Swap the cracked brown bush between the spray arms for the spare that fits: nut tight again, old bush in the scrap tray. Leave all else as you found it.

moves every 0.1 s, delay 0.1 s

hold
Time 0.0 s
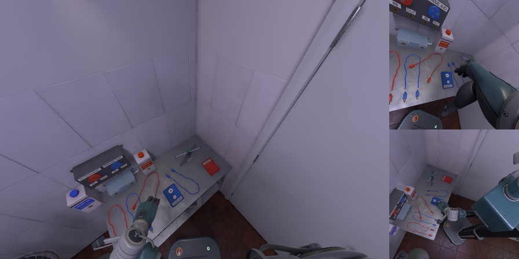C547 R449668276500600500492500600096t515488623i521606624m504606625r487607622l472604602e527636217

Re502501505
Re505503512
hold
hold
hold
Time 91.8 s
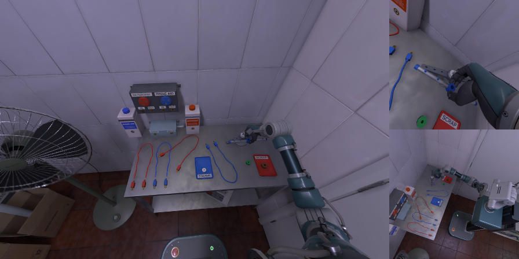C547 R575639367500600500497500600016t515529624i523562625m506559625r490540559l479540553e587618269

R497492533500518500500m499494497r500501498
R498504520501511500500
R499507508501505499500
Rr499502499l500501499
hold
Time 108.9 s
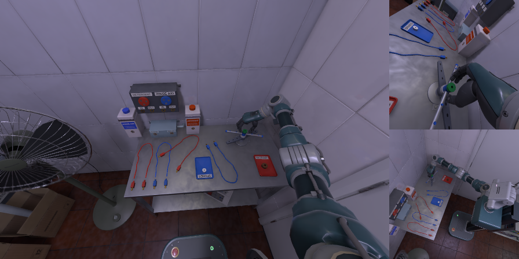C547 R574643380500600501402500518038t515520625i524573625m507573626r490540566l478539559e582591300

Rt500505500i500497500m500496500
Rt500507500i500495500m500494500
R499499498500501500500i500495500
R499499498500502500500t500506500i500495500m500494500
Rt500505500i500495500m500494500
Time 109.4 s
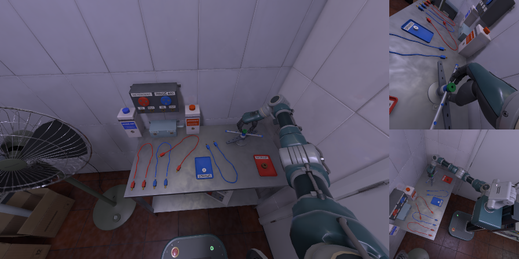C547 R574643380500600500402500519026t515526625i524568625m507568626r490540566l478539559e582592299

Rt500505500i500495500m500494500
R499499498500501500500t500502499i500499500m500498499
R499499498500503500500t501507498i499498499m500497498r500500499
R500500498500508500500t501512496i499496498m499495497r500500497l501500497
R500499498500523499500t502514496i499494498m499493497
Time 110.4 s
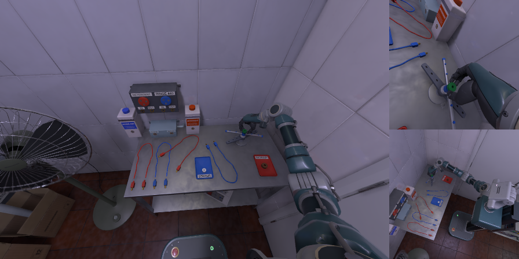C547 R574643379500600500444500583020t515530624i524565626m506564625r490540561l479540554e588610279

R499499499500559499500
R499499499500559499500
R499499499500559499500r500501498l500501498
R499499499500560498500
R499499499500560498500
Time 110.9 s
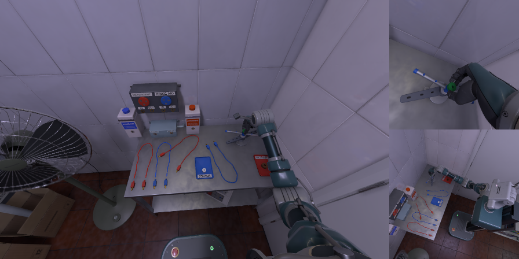C547 R574643379499600500543500590020t515530624i524565626m506564625r490540558l479540552e572620279

R499498499499559499500t500512497r499501499l500501499
R499498499499559499500
R499498499499559499500t499510497i499494498m500495498r499502499e463473542
R498498499499544498500t499509498i499495499m500497499
R499498499500522498500m500496499
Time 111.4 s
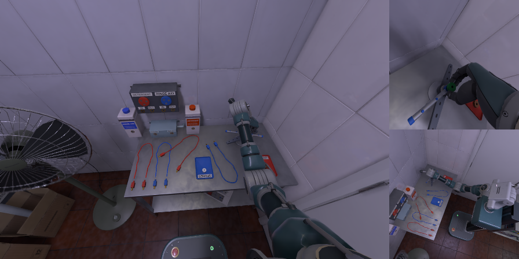C547 R574643379499600499600501509020t515529625i524565625m506564625r490542556l478542551e553612296

R499498498t500511497r500501500
Rt500509497
hold
Rt500504499i500498499m500498499
Rt500500501i500500499m500501500
R500498499500499501500t500499500i500501500
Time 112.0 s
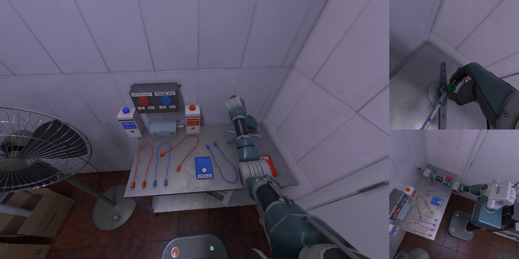C547 R574643379501600500600499498021t515529624i524565626m506564626r490543556l478542551e552611297

R500499499500498501500t499499500i500502500m500502500
R499499499500496500500t499498500i500502501m500502500
R499499499500494500500t500497500i500503500m500504500
R500499499500481500500t500493500i500507500m500508500r500500503l500499501
R500500499500462500500i500505500m500506500r500498506l500498505
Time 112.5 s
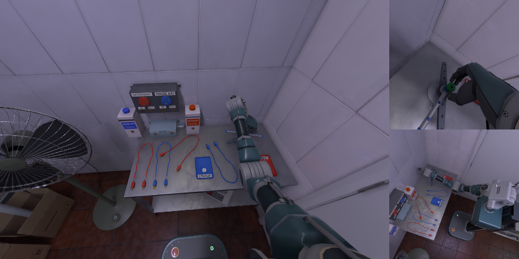C547 R574642379500600499600500506028t515525625i524569626m506568626r490543556l478542551e554613295

R500500498500447500500r500499504l500499504e537520465
R500499498500442500500i500501500r500498506l501499506
R499499499500441501500r500499505
R499499500500441501500r500498503l501499504
R499499500501441501500r500500502l500500502
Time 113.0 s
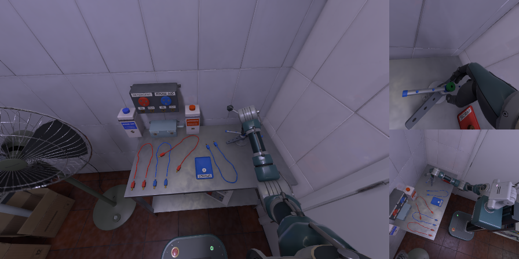C547 R574643379501600499554501584038t515520625i524573626m506573626r490540565l479539558e574619279

R500499499501441501500
R500498499501442502500
R500498500501443502500
R500498501501444502500
R500498500500444501500
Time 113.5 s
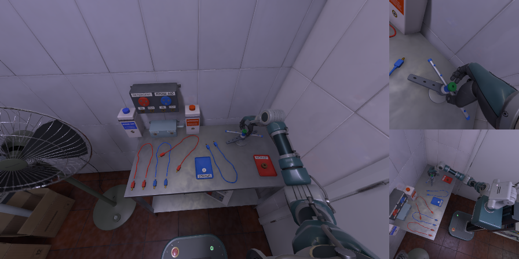C547 R574644379501600500456501590038t515520625i524573626m506573626r490540566l478539559e588609280

R500498500500446501500
R499498500500450501500
R498498500500455501500
R499497499501469501500
hold
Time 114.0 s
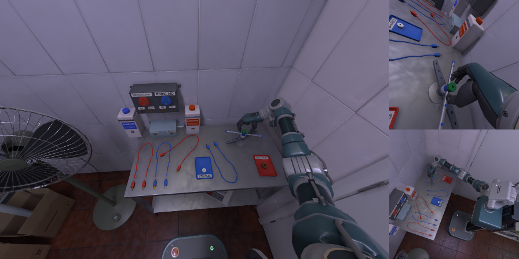C547 R574643380500600500403500524038t515520625i524573626m506573626r490540566l478539559e582592299

hold
hold
Rt500503500i500497500m500497500
Rt500507500i500493500m500494500
R499499498500501500500
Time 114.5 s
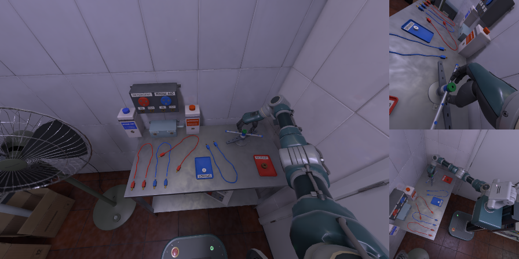C547 R574643380500600501402500519035t515521625i524572626m506571626r490540566l478539559e581592299

R499499498500502500500t500506500i500493500m500494500
Rt500506500i500493500m500494500
R499499499500501500500t500505500i500493500m500494500
R499499499500502500500t500502499i500497499m500498499
R499500498500506499500t500507498i499496498m500497498r500500499
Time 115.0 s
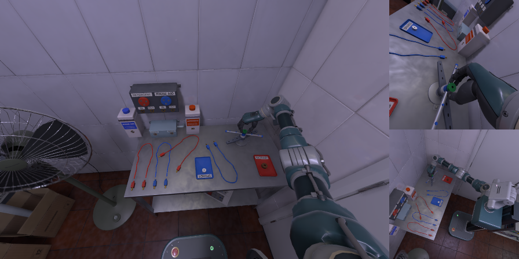C547 R574643380499600501402499521021t515528625i524564627m506564627r490540566l478539559e582593299

R500500498500522499500t501512496i499494497m500495497r500500497l501500498
R500499498500538499500t501515496i498493498m500494497
R500499498500548500500t502514496r500500497l501501497
R499499498501553500500t502512497i498492498m500493498r500500497
R498499499501556500500l501500498e496533468
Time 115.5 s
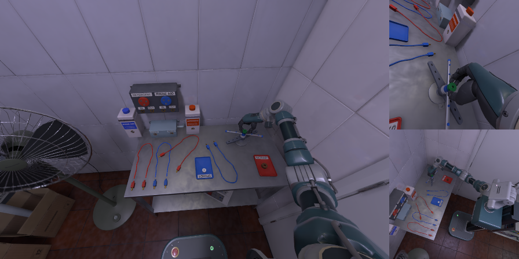C547 R574643379500600500428501569019t514530624i524564626m506565625r490540563l479540557e589606282

R498499499501558499500r500500497l500500498e482533478
R499499499500559499500
R499499499500559499500m500493497r500501497l500500498
R499499499500559499500
R499499499500559499500r500501498l500501498
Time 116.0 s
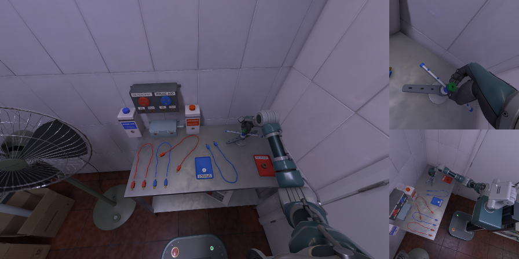C547 R574643379500600500521500598019t515530624i524564626m506564625r490541559l479540554e577619277

R499499499500560499500
R499499499499560499500
R499498499499559499500r500501499l500501498
R499498499499559499500e463474541
R499498499500546499500
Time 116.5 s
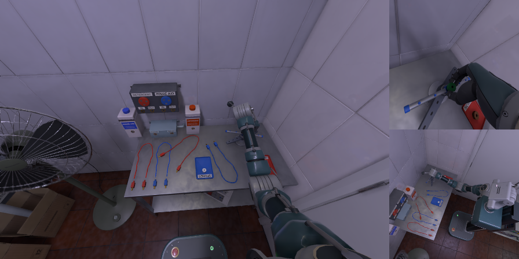C547 R574643379499600500595501530019t516530624i524564626m506564625r490542557l478542551e555615293

R499498498500524498500m500494498r499501499
R499498498
hold
hold
Rt500507498i499496499m500497499
R499498499500499501500t499500500i500499500m499500500
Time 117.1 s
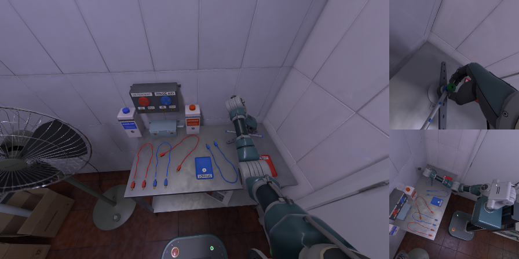C547 R574643379501600500600499499020t516529625i524564626m507564625r490543556l478542550e552611297

Rt500499500i500501500m500501500
R499499499500498500500t500498500i500502500m500502500
R499499498500495500500t500498500i500502500m501502500
R499499499500490500500t500498500i500503500m500503500
R500500499500473500500t500493500i500507500m500507500r500499504l500498503
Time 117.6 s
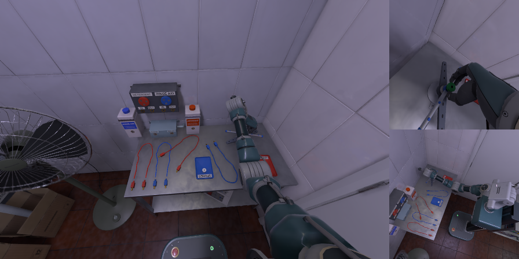C547 R574643379500600499600500506026t516526625i524567626m507567626r490543556l478542550e553612296

R501500499500455500500l500499503e531520470
R500500498500444500500r500498507l501498506
R500499499500441501500t499499500l501499503
R499499499500441501500r500501503
R499498499501441501500r500500502l500500502e546495476
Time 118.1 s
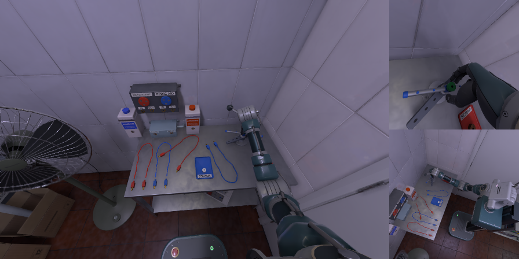C547 R574643379501600498556501583038t515520625i524573626m507573626r490541563l478540556e571620280

R499498499501441501500r500500502
R500499499501441501500r500499503
R500499500501442501500l501500502
R500498500501443502500
R500497500500443502500
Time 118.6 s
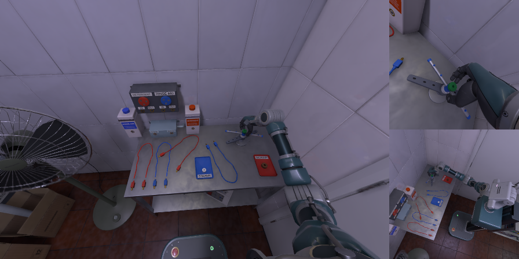C547 R574643379502600500458501591038t515521625i524573626m507573626r490540566l479539559e588610278

R500498500500444501500
R499498500501448501500
R499498500501452501500
R499498499500460501500
R499498499500476501500
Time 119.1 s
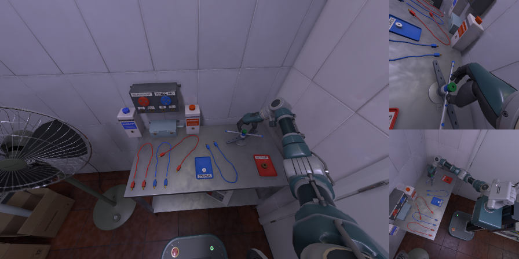C547 R574643380500600500403500526038t515521625i524573626m507573626r490540566l479539559e583594297

hold
hold
hold
Rt500505500i500494500m500495500
R499499499500501500500t500507500i500492500m500494500
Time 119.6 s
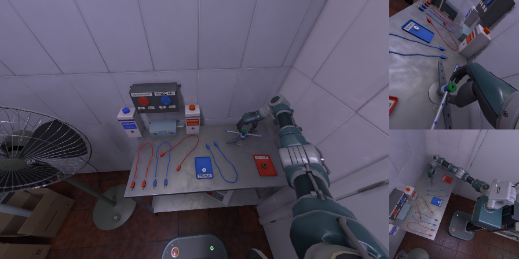C547 R574643380500600500402499518036t515522625i524572626m507572626r490540566l479539559e581592299

Ri500492499
R499499498500502500500t500506499i500492499m500494499
Rt500505500i500493500m500494500
R500499498501502499500t500505500i499499500m500494500
R500499498500502499500t501502499i499498499m500499499
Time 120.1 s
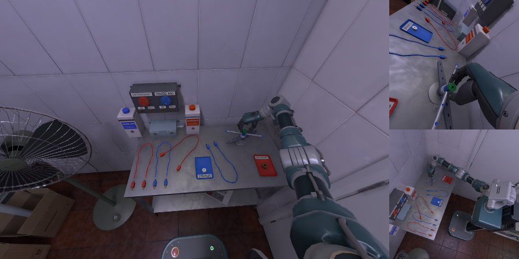C547 R574643380500600501402500521021t515528625i525564626m507564626r490540566l479539559e582593298

R500499498500506500500t501507498i499496498m499497498r500500498l500500499
R499500499500521500500t501511496i499492498m499494497r500500497l500500497
R499499498500538499500t501512497
R500498498500548499500t501513497i498492498m500494498r500500497
R500499498501553500500r500500497l501501498e509531461
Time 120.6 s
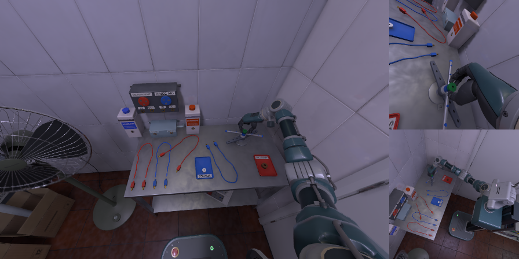C547 R574643379501600500422501562019t514530624i524564626m506564625r490540563l479540556e588603286

R499499498501556500500l501501498
R499499499501556499500i499491497r500500497l501501498
R499499499500556499500m500493497l500500498
R499499499500558499500r500501497l500500498e474521499
R499499499500559500500
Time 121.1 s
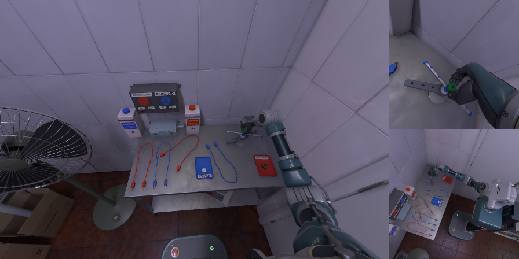C547 R574643379500600500509500600019t515530624i525564626m506564625r490540559l479540553e584615276

R499499499500560499500r500501497l500501498
R500499499500560499500
R499499499499560499500
R499498499499559499500t501512496r500501499
R499498499499559499500
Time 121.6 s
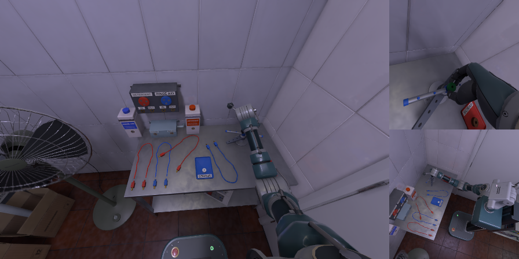C547 R574643379499600500591501542019t515530625i525563625m506564625r490541557l478541551e562617288

R499498499500548498500
R499498498500526498500
R499498498
hold
hold
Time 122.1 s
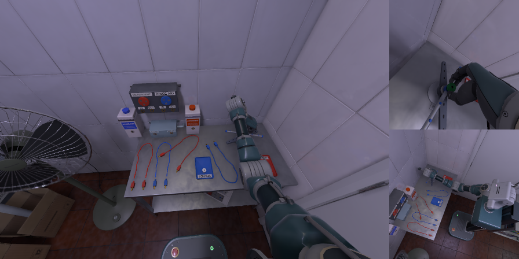C547 R574643379501600500600499499019t516529624i525563625m506563625r490542556l478541551e553611297

Rt500507498i499496499m500497499
Rt500501500i500499500m500499500
Rt500499500i500501500m500501500
R500499499500498500500t500498500i500501500m500502500
R500499499500495500500t500498500i500502500m500502500
R500499499500490500500t500498500i500503500m500503500
R499500499500473501500t500493500i500508500m500507500r500499502l500499502e520513482
R499500499500455501500t499494500i499507500r500498506l500499503
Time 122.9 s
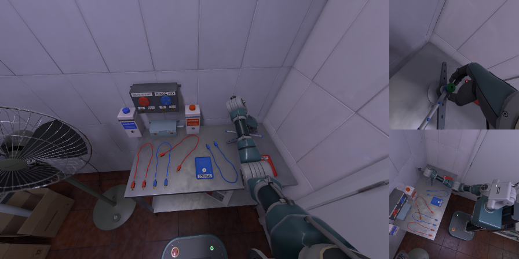C547 R574643379500600499600500509026t516526624i525567626m506567625r490542556l478541551e556614294

R500500498500444500500m500505500l501497504
R500499499500441500500l501499505
R499499499500440501500r500500502
R499498499501440501500r500500502l500500503e546493475
R499498499501440501500r500500502
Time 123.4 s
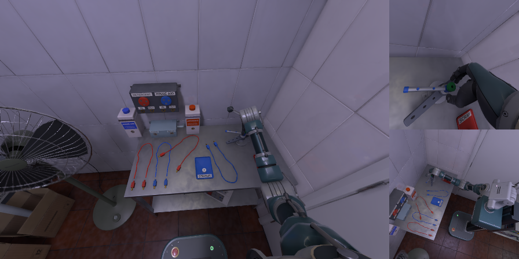C547 R574644379501600498547501588038t515520624i524573626m506573625r490540563l479539557e577618278

R500498499501441501500r500500502l500500502
R500499500501442501500r500500502
R500498500501443502500
R500498500500444502500
R500497500501444502500
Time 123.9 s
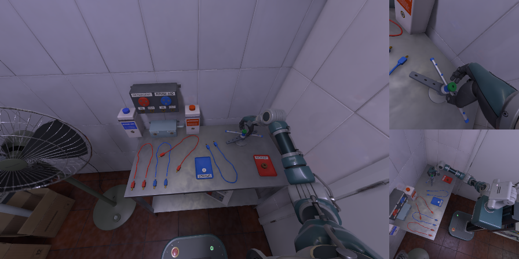C547 R574644379501600500449501586038t515520624i524573626m506573625r490540566l479539560e590607281

R499497500501447501500
R499498500501452501500
R499499499500460501500
R499498498500476500500
R499498498
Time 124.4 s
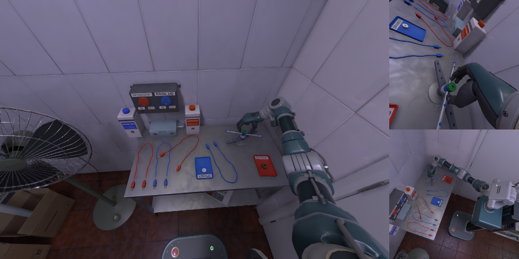C547 R574644380499600500402499521038t515520624i524573626m506573625r490540566l479539560e582592299

hold
hold
Rt500504500i500494500m500496500
R499499499500501500500t500505500i500493500m500495500
Rt500505500i500493500m500495500
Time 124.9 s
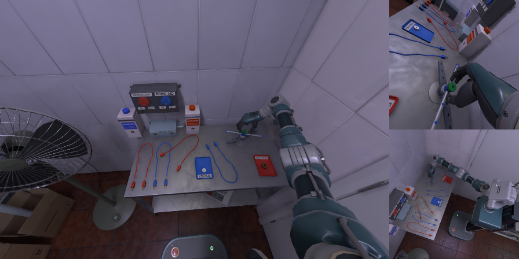C547 R574644380500600500402500518034t515522624i524570626m506571625r490540566l479539560e582591299

R499499498501502500500t500505500i500493500m500495500
Rt500505500i500493500m500495500
R500499498500502500500t500505500i500499499m500495500
R500499499500502500500t500505500i499500499m500499500
R500500499500506500500t500504499i499494498m500498499
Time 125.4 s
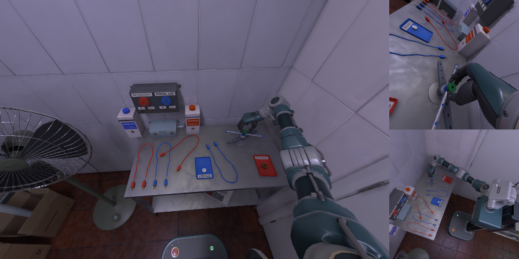C547 R574643380500600501402500521022t515528625i525565626m506565626r490540566l479539560e583593298

R500500498500521499500t500508498i499490498m500496498r500500498l500500497
R499499498500538499500t500508497i499490498m500495498r500500497l501500497
R500499498500549500500t501510497m499495498
R499499498500553500500t502511497i498491498m499494498r500500497l501501498e507534461
R499499498501555500500t502512497r500500497l501500498e494534469
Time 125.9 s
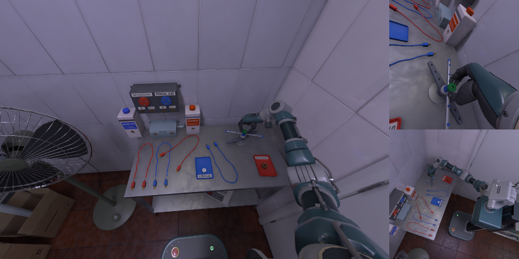C547 R574644379500600500428500569020t514529624i525563626m506565625r490540563l479539557e589606282

R499499499501556499500t502511497i498490497l500500498
R499499499500557499500m500493498r500500497l500500498e481524487
R500499499500558499500l500500498
R500499499500559499500
R500500499500560499500r500501498l500501498
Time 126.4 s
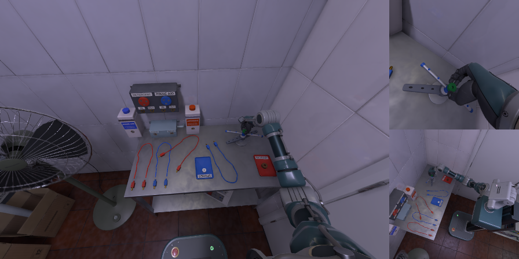C547 R574643379500600500519500598020t515529624i525563626m506564625r490540559l479540553e578618277

R499499499500560499500
R499499498500559499500
R499499498499559499500t501511497i498491498m500496498r499501499l500501499
R499499498499559499500t501512497m500495498e462476541
R499499498499548499500i497491497m500496498r499501499
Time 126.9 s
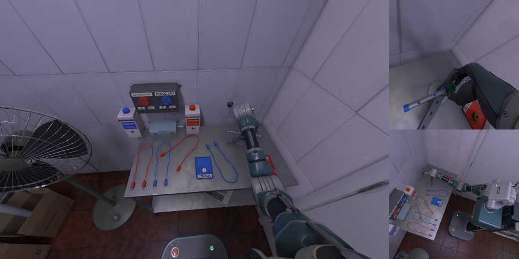C547 R574643379499600500595501532020t516529624i525563626m506563625r490541557l478541551e557615292

R499499498500526499500i497490497r500501499
Rr500502499
hold
R499499498499500500500
hold
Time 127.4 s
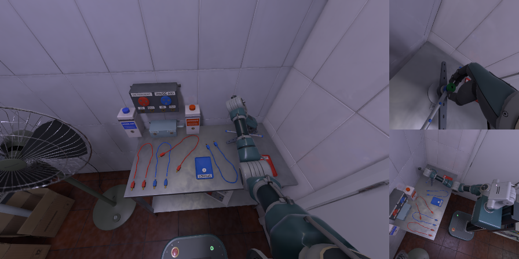C547 R574643379500600500600500499020t516529624i524563626m506563625r490543556l478542551e553611297

hold
Rt500507498i499494498m500498499
R500499498500498500500t500501500i500499500m500499500
Rt500499500i500501500m500501500
R500499498500497500500t500498500i500502500m500502500
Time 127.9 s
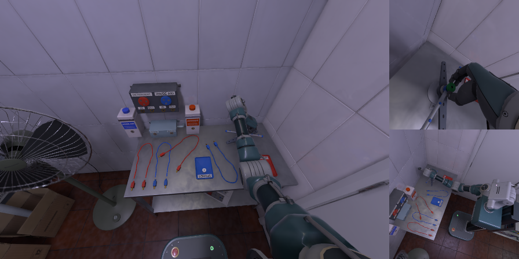C547 R574643379500600499600500499022t516527625i525564627m506564625r490543556l478542551e553611297

R499499499500495500500t500498500i499502500m500503500
R499499499500490500500t500498500i499502500m500503500
R499499500500473501500t499493500i499509499m500508500r500499502l500499502e520512482
R500500500500455501500t499495500i500508499r500498506l500499503
R501500499500444500500i500505499r500499504l501497504
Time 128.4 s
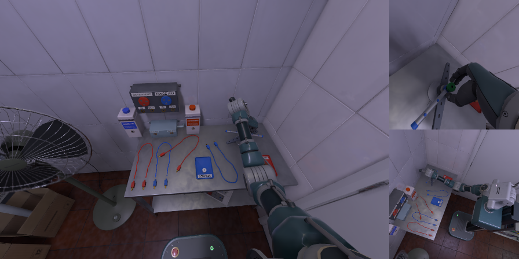C547 R574643379500600499594500534036t515521625i524572626m506571625r490542558l478541553e560616290

R500499499501441500500r500497504l501499505
R499499499501441501500r500498504l500500503
R499499499500441501500l500500503
R499499500500440501500
R499498500501440501500r500500502l500500502
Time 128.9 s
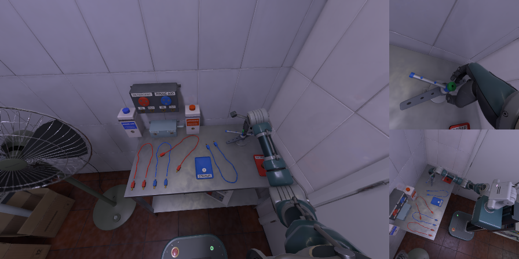C547 R574644379501600498518501598038t515521625i524573625m506573625r490539564l478539558e580617277

R500498500501442501500r500501501
R500497500501443502500r500501501l501500501
R500497500501444502500r500501501
R500498500501444502500
R500498500501447501500
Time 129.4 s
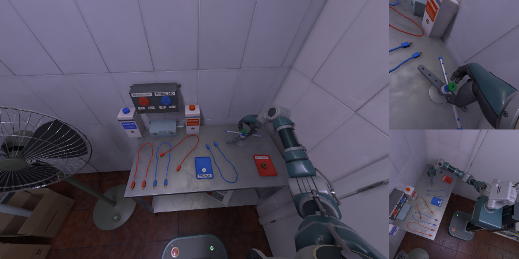C547 R574644379501600500426501568038t515521625i524573625m506573625r490540566l479539559e588604285

R499498500501452501500
R499498499501460501500
R499498498500476501500
hold
hold
